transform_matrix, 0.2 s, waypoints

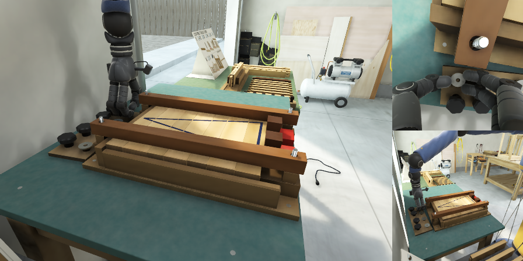R 960 -124 20, -1 2 -100, -38 92 2, 19, tips 0 -23 158, 15 19 160, -15 18 159. Base. Camera 416 316 310, 49 -74 -46, -83 -55 1
matrix: -0.923 -0.384 -0.007 0.960 -0.384 0.923 0.021 -0.124 -0.001 0.022 -1.000 0.020; gripper: 0.019; thumb: 0.000 -0.023 0.158; index: 0.015 0.019 0.160; middle: -0.015 0.018 0.159
base: 0.000 0.000 0.000

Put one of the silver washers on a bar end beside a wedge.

matrix: -0.923 -0.384 -0.007 0.961 -0.384 0.923 0.021 -0.124 -0.001 0.022 -1.000 0.029; gripper: 0.015; thumb: 0.000 -0.021 0.157; index: 0.015 0.017 0.159; middle: -0.015 0.017 0.159
